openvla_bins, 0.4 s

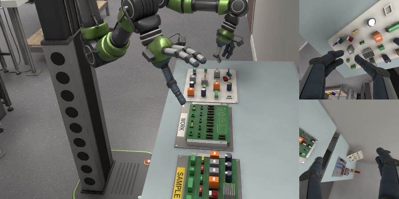R 95 -45 795, 59 70 -41, 17 -60 -78, 126, tips 0 -75 146, 12 74 147, -12 74 147. L 329 -190 1460, 7 67 74, -74 53 -41, 26, tips 0 22 145, 12 -21 147, -12 -21 147. Base. Camera 787, -8 -84 -54

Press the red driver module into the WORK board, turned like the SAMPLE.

133 126 130 128 128 129 255 128 128 128 128 128 128 128 128 128 132 129 131 128 128 129 52 128 128 128 128 128 128 128 128 128 148 142 120
